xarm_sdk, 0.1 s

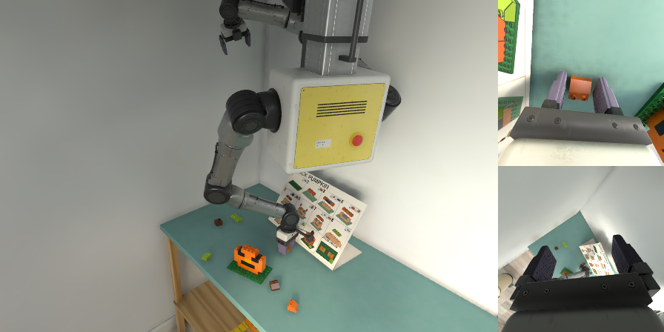R 548 118 806, 45 -27 -85, -2 -95 30, 94. L 159 0 16, 0 0 -100, -50 86 0, 46. Base. Camera -818 513 947, 85 -29 -44, -31 -95 2
right.set_servo_cartesian([548.1, 118.2, 806.1, 160.6, -25.9, 7.6])
right.set_gripper_position(850)
left.set_servo_cartesian([159.1, 0.3, 16.2, -179.8, -0.1, -149.8])
left.set_gripper_position(415)
base.move(0.0, 0.0, 0.0)

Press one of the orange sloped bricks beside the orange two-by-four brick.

right.set_servo_cartesian([548.1, 118.1, 806.1, 160.6, -25.9, 7.6])
left.set_gripper_position(53)
base.move(-0.1, -0.1, 0.0)
